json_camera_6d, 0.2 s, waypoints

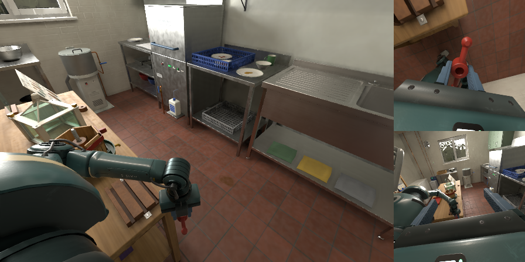R 312 -5 69, -70 -38 61, 71 -46 52, 110. L -48 267 540, 0 78 62, 98 -14 17, 35. Base. Head 30 38. Camera 649, 0 -79 -61
{"right": {"position": [0.312, -0.005, 0.069], "rotation": [-0.081, -0.798, -0.598, 0.714, -0.465, 0.524], "gripper": 0.110}, "left": {"position": [-0.048, 0.267, 0.540], "rotation": [-0.213, -0.605, 0.767, 0.977, -0.135, 0.165], "gripper": 0.035}, "base": [0.000, 0.000, 0.000], "head": [0.524, 0.662]}

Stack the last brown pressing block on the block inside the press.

{"right": {"position": [0.313, -0.005, 0.070], "rotation": [-0.080, -0.798, -0.597, 0.713, -0.464, 0.525], "gripper": 0.110}, "left": {"position": [-0.048, 0.266, 0.540], "rotation": [-0.216, -0.602, 0.769, 0.976, -0.138, 0.167], "gripper": 0.024}, "base": [0.154, -0.052, 0.051], "head": [0.522, 0.662]}
